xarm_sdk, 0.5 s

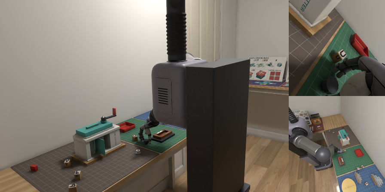R 412 -186 21, 0 0 -100, 100 -10 0, 49, tips 13 8 105, 20 70 105, 5 70 106, -9 33 55. Base. Camera -437 639 552, 69 -68 -23, -71 -70 -5
arm.set_servo_cartesian([412.1, -186.4, 20.8, 180.0, 0.1, 84.3])
arm.set_gripper_position(518)
arm.move_thumb(12.6, 8.1, 104.9)
arm.move_index(20.0, 69.7, 105.5)
arm.move_middle(4.8, 70.0, 105.7)
arm.move_ring(-8.6, 33.4, 55.1)
base.move(0.0, 0.0, 0.0)

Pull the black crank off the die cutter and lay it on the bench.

arm.set_servo_cartesian([425.1, -142.4, 111.9, 180.2, 0.3, 90.0])
arm.move_thumb(12.8, 7.5, 104.9)
arm.move_index(20.0, 69.9, 105.5)
arm.move_middle(4.7, 70.0, 105.6)
arm.move_ring(-8.6, 33.8, 54.6)
base.move(-0.1, -0.2, 0.0)
